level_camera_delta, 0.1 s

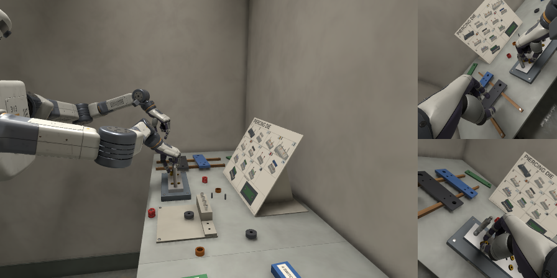R -159 368 1049, 0 99 12, 94 -4 33, 0, tips 16 36 124, 16 56 125, 7 44 67, -10 41 60, -21 40 54. L -232 266 1251, 0 100 0, -98 0 18, 11, tips 15 -28 124, 15 -66 125, 6 -43 74, -10 -40 66, -21 -39 59. Base. Camera 1209, 0 22 98, 100 0 0

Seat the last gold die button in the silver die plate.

R500500499t500503499i500497499m500500500r500500500l501500500 L500500500500500500499t500500500i500501500m500500500r500500500l500500499 B500500500
